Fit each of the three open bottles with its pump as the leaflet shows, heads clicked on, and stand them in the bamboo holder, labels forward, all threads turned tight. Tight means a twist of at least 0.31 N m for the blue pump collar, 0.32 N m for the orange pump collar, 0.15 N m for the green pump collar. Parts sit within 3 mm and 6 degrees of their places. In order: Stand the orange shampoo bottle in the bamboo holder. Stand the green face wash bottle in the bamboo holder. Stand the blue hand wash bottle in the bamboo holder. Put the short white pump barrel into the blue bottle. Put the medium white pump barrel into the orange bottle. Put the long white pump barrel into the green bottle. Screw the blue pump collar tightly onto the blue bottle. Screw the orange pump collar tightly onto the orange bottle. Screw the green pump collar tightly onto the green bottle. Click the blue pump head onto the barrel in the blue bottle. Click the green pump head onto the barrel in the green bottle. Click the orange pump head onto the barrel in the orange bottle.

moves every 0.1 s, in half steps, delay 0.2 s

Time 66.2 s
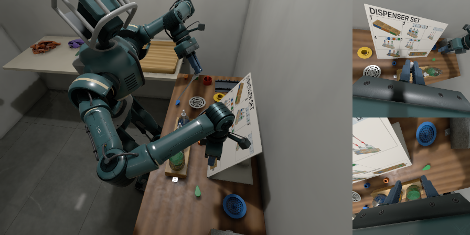C549 R526644326500600500474500403052e458608301 L520608400546575453449479416008e510580500

L442464395491536474500
L443464393489538476500
L443466391488538478500
L446470390488538478500
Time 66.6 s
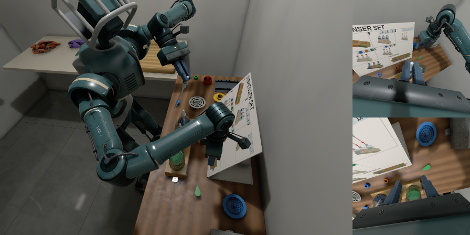C549 R526644326500600500474500403052e458608301 L507599377544563436425487435008e510575483

L448476388485538479500
L460486392483536480500
L473498404484532485500
L492510435486524490500
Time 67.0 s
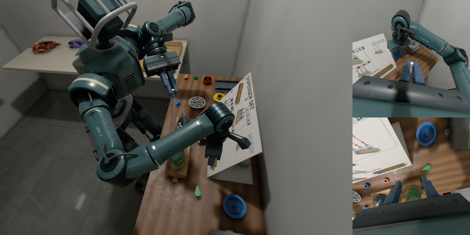C549 R526644326500600500474500403052e458608301 L495593352532550420408496460008e508575466

L510516466492514493500
L514512488495506496500
hold
hold
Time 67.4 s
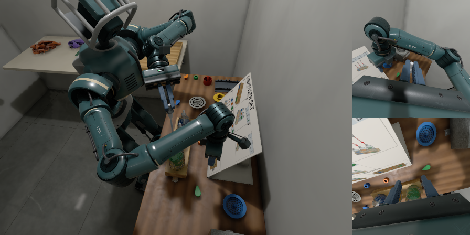C549 R526644326500600500474500403052e458608301 L493595340523541412403501475008e508580457

hold
hold
hold
L502514501
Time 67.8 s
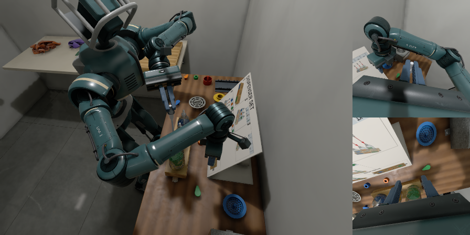C549 R526644326500600500474500403052e458608301 L494595340523540411403501476008e509581457

L502526501
L502532501
L500534500
L499548502
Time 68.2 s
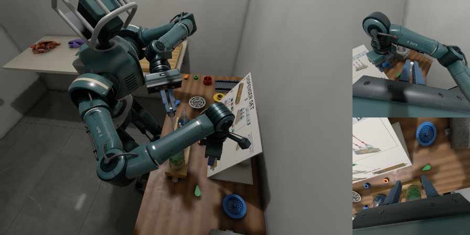C549 R526644326500600500474500403052e458608301 L494599340523540411403501475008e509583457

L499564502
L502572501
L500576500
L498576499
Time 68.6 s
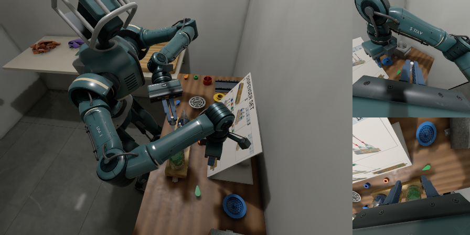C549 R526644326500600500474500403052e458608301 L494611340523540411403501476008e511589457

L498576499
L500572500
L500564500
L500554500
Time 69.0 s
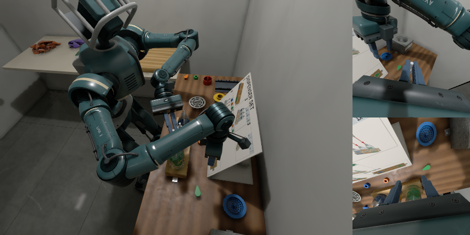C549 R526644326500600500474500403052e458608301 L494628340523540411403501476008e513601456

L500544500
L500534500
L500526500
L500514500
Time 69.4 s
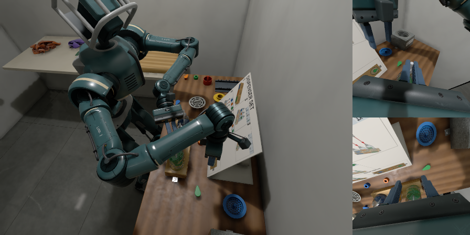C549 R526644326500600500474500403052e458608301 L494639340523540411403501476008e514610456

hold
L499502502
hold
hold
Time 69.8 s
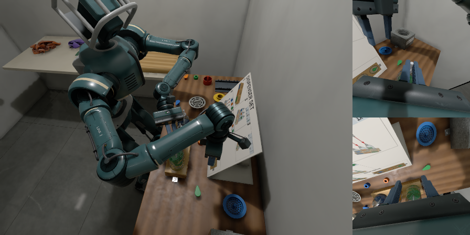C549 R526644326500600500474500403052e458608301 L494641340523540411403501476008e514612456

hold
R505500525 L500502500502500501526
R510500551
R515498569
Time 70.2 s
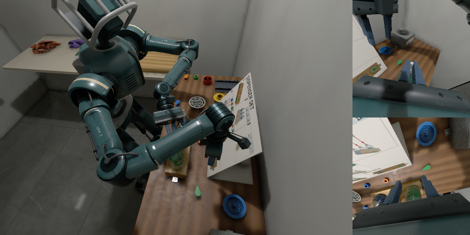C549 R526644327500600500474500404052e458608301 L494641340523540411403501476008e514612456

R515498576 L502502501500500500500
R513500562
R508500542 L501496502
R504500522 L497478511
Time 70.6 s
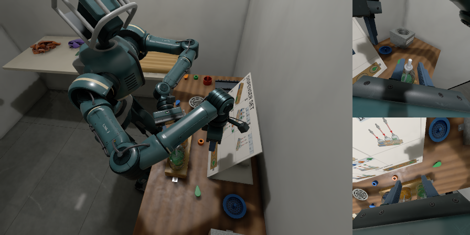C549 R529644342500600500474500403052e465607305 L494642340522541411403501476034e514612456

L496462528502498501500
L502464549510488503500
L509476566517478505500
L520492592526466510500
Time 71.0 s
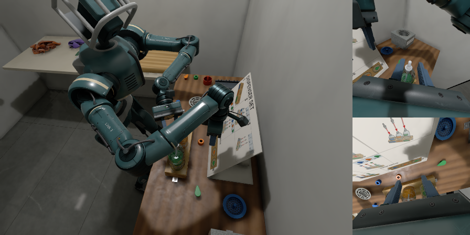C549 R530644346500600500474500403052e468607308 L493636345524542413403501474034e514609458

L529502617533456516500
L532508631535452521500
L531514633535452523500
L531516633532452524500
